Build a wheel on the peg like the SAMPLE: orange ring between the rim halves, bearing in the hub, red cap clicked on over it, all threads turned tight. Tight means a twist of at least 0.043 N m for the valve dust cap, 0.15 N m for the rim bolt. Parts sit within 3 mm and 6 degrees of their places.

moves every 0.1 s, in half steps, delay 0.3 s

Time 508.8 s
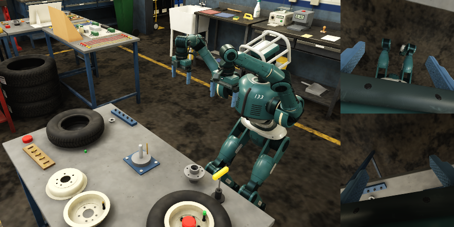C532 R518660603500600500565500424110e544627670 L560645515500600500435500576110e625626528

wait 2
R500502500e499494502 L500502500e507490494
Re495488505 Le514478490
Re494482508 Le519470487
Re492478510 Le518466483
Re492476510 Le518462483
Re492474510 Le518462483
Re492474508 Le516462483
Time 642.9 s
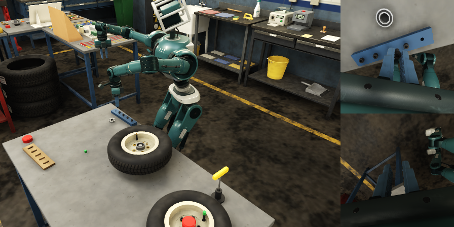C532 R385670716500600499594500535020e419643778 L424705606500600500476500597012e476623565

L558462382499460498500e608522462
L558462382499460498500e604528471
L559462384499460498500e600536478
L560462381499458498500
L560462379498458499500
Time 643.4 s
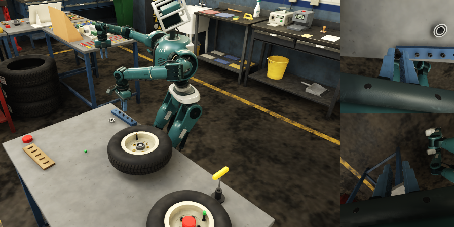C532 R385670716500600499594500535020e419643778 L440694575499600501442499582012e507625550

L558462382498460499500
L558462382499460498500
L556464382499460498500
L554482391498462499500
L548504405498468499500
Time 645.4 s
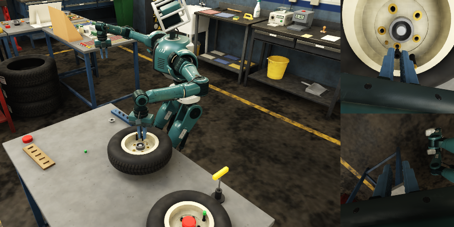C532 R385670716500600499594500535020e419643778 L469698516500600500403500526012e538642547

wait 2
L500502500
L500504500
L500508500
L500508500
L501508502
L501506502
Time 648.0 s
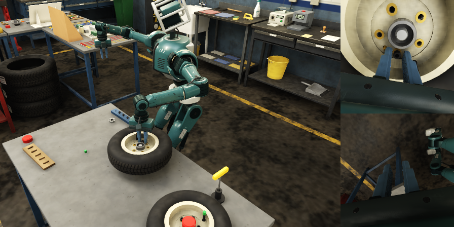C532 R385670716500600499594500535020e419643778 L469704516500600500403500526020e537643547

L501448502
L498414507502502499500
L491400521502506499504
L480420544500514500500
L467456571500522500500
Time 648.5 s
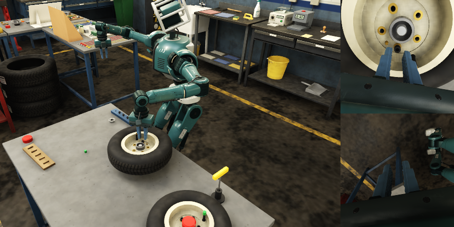C532 R385670716500600499594500535020e419643778 L469696517500600500403500526020e538643547

L455496596500530500500
L447524613500536500500e470484497
L444536620500536500500e462478497
L443540622502536499500
L443542624502538499500
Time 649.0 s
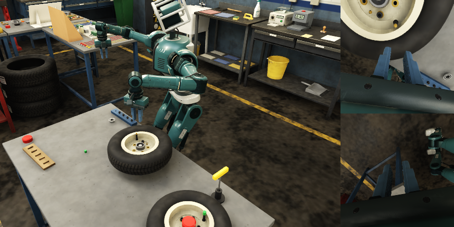C532 R385670716500600499594500535020e419643778 L460683535500600500410500544024e535639547

L443542622502538501500
L443540622502538501500e413478508
L443540622501538502500e401474517
L443542622501538502500
L443542622502536499500
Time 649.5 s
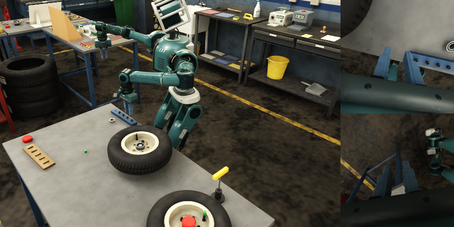C532 R385670716500600499594500535020e419643778 L445694568500600500431500573024e519634546

L443542622502536499500
L445546615501536502500
L451552599501532502500e404514552
L462554576502524501500e425518546
L477548545502512501500
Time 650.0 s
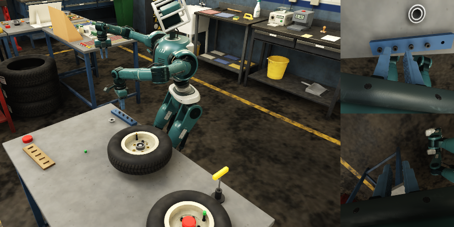C532 R385670716500600499594500535020e419643778 L430705601501600500460500592024e490630554

L489538520501506502500
L497520505501502502500
hold
hold
L496514501
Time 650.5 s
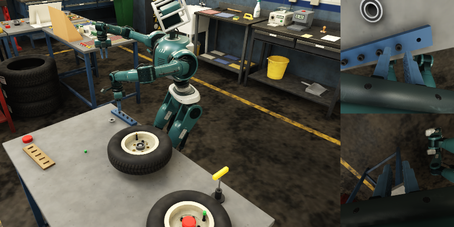C532 R385670716500600499594500535020e419643778 L424717615501600500475500597024e472635564

L492526502
L494528502498500501500
L498522501
L500512500
L500504500500500500476
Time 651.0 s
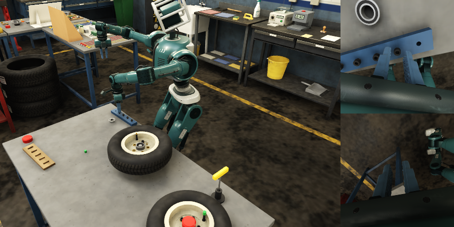C532 R385670716500600499594500535020e419643778 L423721616500600501475499597024e471637565

hold
hold
hold
L500496500
L500478500
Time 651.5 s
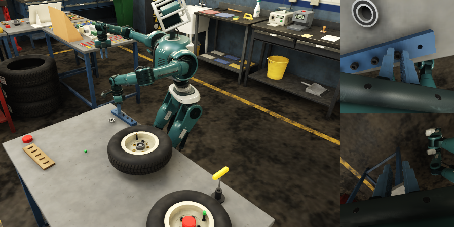C532 R385670716500600499594501535020e419643778 L423723616500600500475500597013e470639565

L501458498
L508446483500494500500
L515440463500484500500
L529442428500470500500
L542446400502458499500e596474446
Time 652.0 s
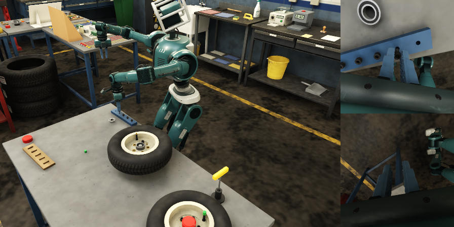C532 R385670716500600499594500535020e419643778 L423717615500600500474500597012e472636565

L548452384502452499500e605482450
L549456380499450498500e605492458
L551458379499450498500
L549456378499450498500
L548456376499448498500
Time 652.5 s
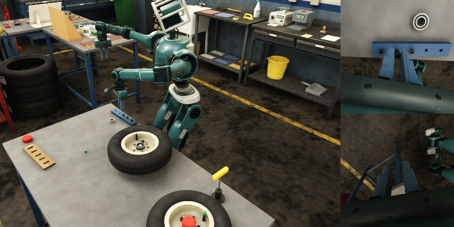C532 R385670716500600499594501535020e419643778 L433702591499600501443499582012e492630553

L549456378498448499500
L549456378498448499500
L550456375499448498500e560508499
L550458375500450500500
L548456376498450499500
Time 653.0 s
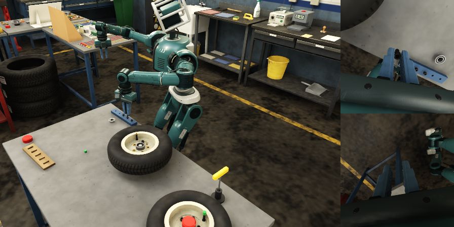C532 R385670716500600499594500535020e419643778 L446690558500600501411499546012e519633546

L548456376498448499500
L548458376499448498500
L547466380498450499500
L545478387498454499500e488486501
L535510410498464499500
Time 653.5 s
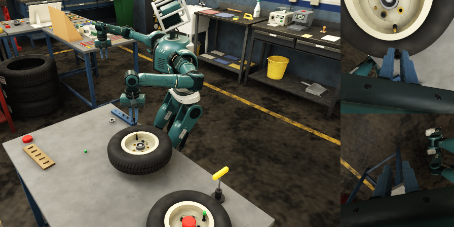C532 R385670716500600499594501535020e419643778 L460678525499600501400499499012e531636546

L524540434498474499500
L513558462498484499500
L506558482
L500552494498498501500
L499548498
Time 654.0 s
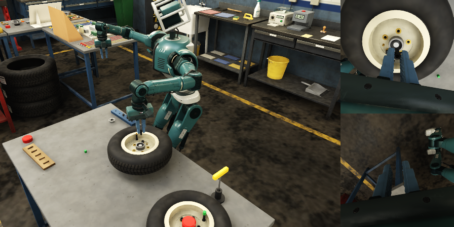C532 R385670716500600499594501535020e419643778 L469680501500600501406500466012e529635546

L500546500
L500544500
L500542500
L500536500
L500520500
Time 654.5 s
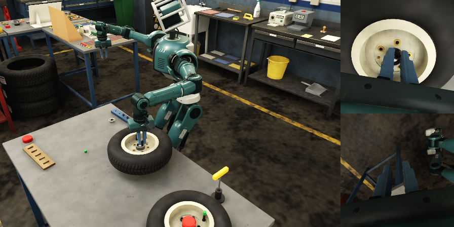C532 R385670716500600499594500535020e419643778 L470694499500600500407500464012e529639546

hold
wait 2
L500500500499498498500
L500502500
L500506500
L500508500
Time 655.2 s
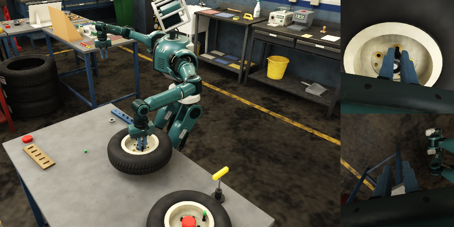C532 R385670716500600499594501535020e419643778 L470700499499600500407500464012e529641546

L500508500
L498508501
L498508501
L500508500
L500510500
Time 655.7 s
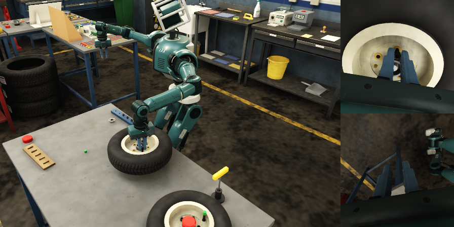C532 R385670716500600499594501535020e419643778 L470702499500600500407500463012e529641546

L500512500
L498496501
hold
hold
hold
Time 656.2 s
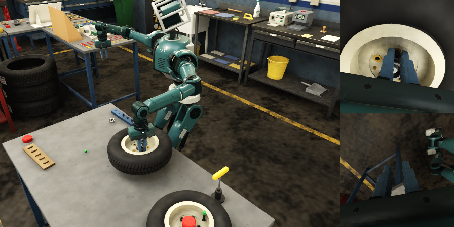C532 R385670716500600499594501535020e419643778 L470703499500600500407500463012e529641546

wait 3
L498498501
L501496502
L501496504501498502500
L501500504
L501504504
L501508504
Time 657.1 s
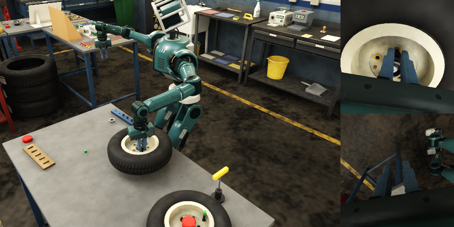C532 R385670716500600499594500535020e419643778 L470702499500600499407500463012e529641546

L501512504
L500500500500500500500
L501500502502500499500
hold
L502500501
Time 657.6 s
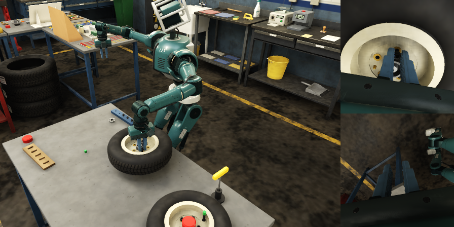C532 R385670716500600499594501535020e419643778 L470702500500600499407499462012e529641546

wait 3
L502498501502500499500
hold
L499498502
L499500502502502499500
L499502502
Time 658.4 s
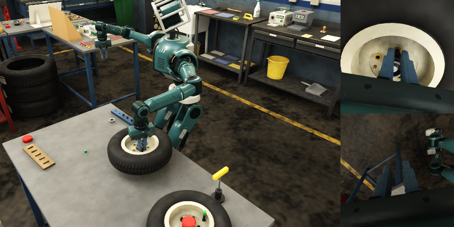C532 R385670716500600499594500535020e419643778 L470702500500600500407500462012e530641546

L499506502502500499500
L499510502
L499512502
L500500500
hold
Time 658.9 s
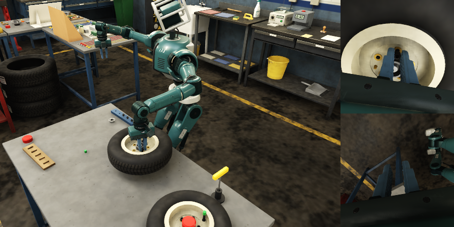C532 R385670716500600499594501535020e419643778 L470702500500600501407500463012e529641546

hold
hold
hold
hold
L499500502
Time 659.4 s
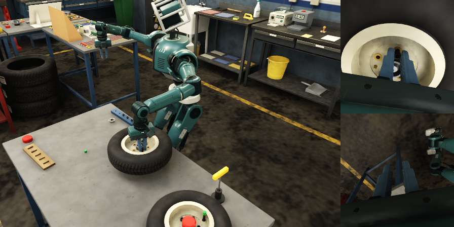C532 R385670716500600499594500535020e419643778 L470702500500600501407501463012e529641546

L499498502
hold
L500496500498500501500
L499498498
L499504498
L500510500
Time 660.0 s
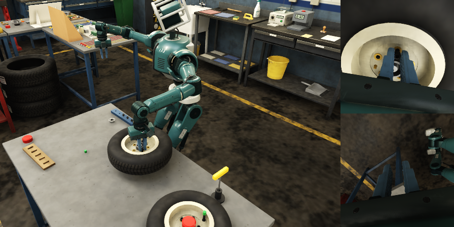C532 R385670716500600499594500535020e419643778 L470702500500600501407501463012e529641546

L500510500
L502508499
L502512499
L502514499
L500502500
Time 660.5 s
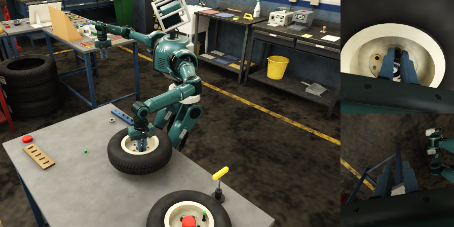C532 R385670716500600499594501535020e419643778 L470703500500600500407500463012e529641546

hold
L500502500
hold
hold
hold
hold
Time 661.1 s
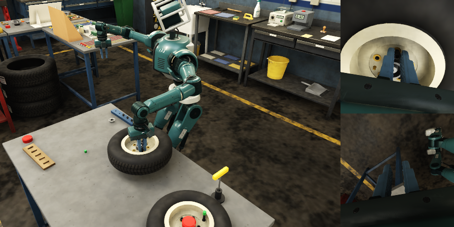C532 R385670716500600499594501535020e419643778 L470703500500600500407500463012e529641546

L502500499
L502498501
L501498502
L499502502
L501506502
L501510502
L501514502
L500500500
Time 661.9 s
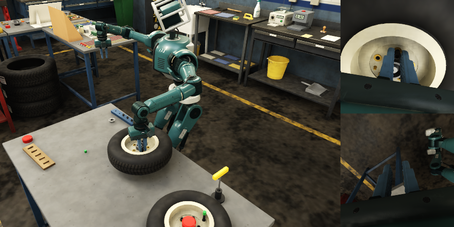C532 R385670716500600499594501535020e419643778 L470703500500600499407500463012e529641546

hold
hold
hold
hold
hold
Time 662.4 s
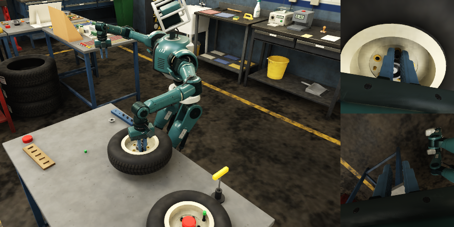C532 R385670716500600499594500535020e419643778 L470703500500600500407500463012e529642546

hold
L501498502
hold
L501498502
L502500501
L502504501
L502508501
L502512501502500499500
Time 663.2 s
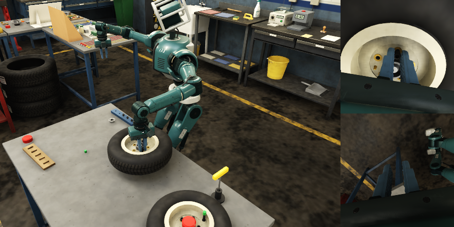C532 R385670716500600499594500535020e419643778 L470703500500600500407500463012e530642546

L502514501
L502500501
L502494501
L501494502500500500500
hold
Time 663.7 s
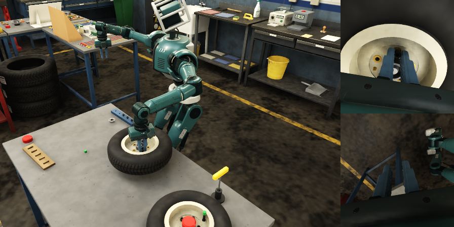C532 R385670716500600499594501535020e419643778 L470704500499600500407499463012e530642546

hold
hold
L501498502
hold
hold
hold
L500500500
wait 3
L500500500500500500510
L500500500500500500508
hold
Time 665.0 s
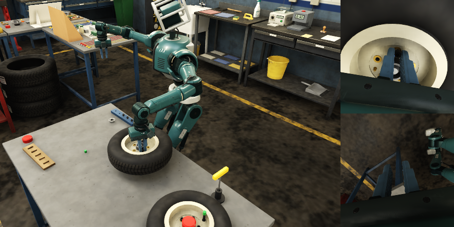C532 R385670716500600499594500535020e419643778 L470704500500600500407500463012e530642546

hold
L500496500
L502480501
L502468501
L500476500
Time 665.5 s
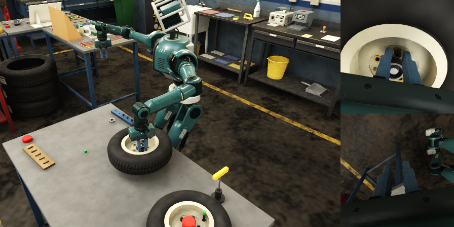C532 R385670716500600499594500535020e419643778 L470704500500600500407500463020e530642546

L500492500
hold
hold
L500482500
L499458502
L496430509500502500500
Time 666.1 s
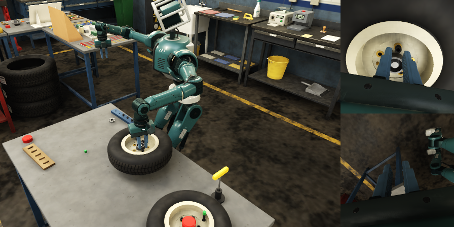C532 R385670716500600499594500535020e419643778 L470699500500600500407500463020e530641546

L492416518500506500505
L484430541500516500500
L476456566500524500500
L467490589501532498500
L460518608501538498500
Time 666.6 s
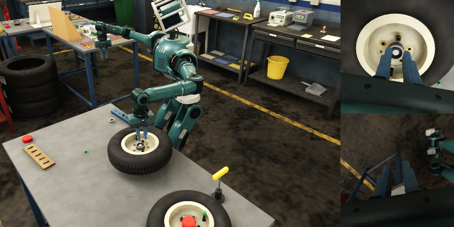C532 R385670716500600499594501535020e419643778 L469686502499600500406499465023e530639546

L456532617500542500500e504500501
L456536617501542502500
L454536617502542499500
L454538617502542499500
L454538617502542499500
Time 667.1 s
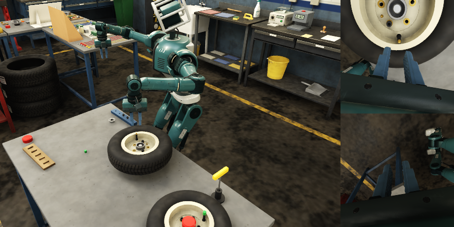C532 R385670716500600499594500535020e419643778 L460684527500600499400500495025e532639546

L456538619502542499500e446486499
L454538619502542501500e435484503
L456538617502542501500e425484507
L456538617500542500500e414486512
L456538617500542500500e402488521
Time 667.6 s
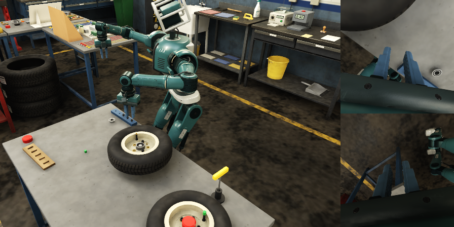C532 R385670716500600499594501535020e419643778 L448694559501600499406501535025e522636546

L455536615502542501500
L456540610502540501500
L462546594502534499500
L470550576500526500500
L482546544501516502500
